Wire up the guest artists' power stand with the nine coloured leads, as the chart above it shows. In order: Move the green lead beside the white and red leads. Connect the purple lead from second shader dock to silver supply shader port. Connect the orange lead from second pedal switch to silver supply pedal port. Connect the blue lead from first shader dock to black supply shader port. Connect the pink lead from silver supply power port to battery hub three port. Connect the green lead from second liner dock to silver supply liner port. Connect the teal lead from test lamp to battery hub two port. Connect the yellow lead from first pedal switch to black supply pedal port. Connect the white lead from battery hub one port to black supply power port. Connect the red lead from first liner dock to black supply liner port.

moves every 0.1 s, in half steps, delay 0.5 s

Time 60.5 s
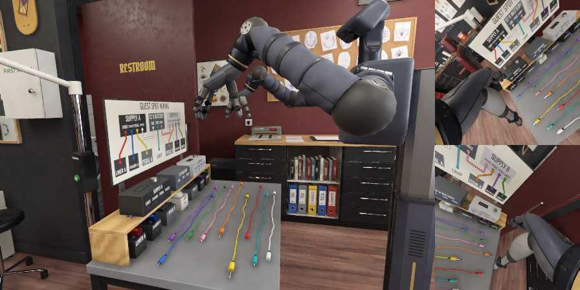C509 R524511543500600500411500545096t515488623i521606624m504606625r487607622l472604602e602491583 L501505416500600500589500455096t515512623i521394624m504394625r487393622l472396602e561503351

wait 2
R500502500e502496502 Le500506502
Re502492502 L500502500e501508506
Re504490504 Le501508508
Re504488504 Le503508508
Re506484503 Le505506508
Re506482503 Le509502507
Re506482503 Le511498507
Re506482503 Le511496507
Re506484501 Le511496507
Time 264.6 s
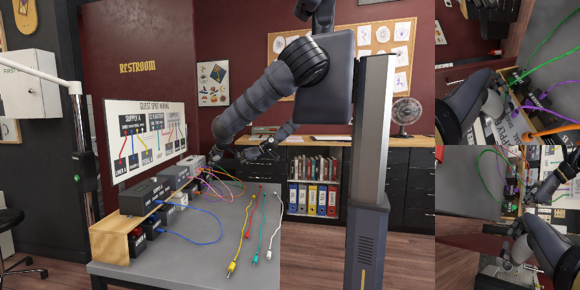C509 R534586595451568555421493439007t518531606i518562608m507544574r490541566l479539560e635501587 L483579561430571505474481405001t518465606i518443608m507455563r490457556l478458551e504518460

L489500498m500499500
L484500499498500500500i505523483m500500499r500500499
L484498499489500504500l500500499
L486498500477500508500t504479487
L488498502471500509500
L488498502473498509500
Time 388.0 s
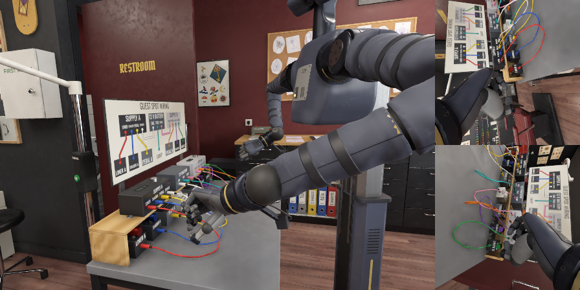C509 R529569547445568548429493429007t517532606i518563608m506543574r490540566l478539560e581476594 L480569369428568486525507403008t518469606i518437608m506457574r490460566l478461559e579495320

hold
hold
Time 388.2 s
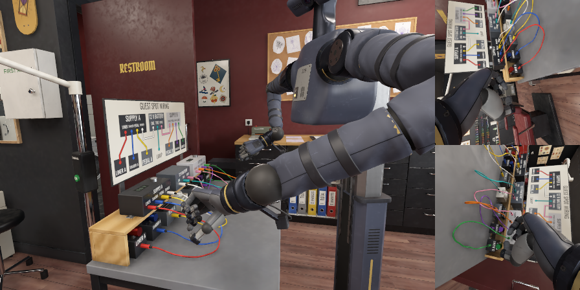C509 R529569547445568548429493429007t517532606i518563608m506543574r490540566l478539560e581476594 L480569369428568486525507403008t518469606i518437608m506457574r490460566l478461559e579495320

done
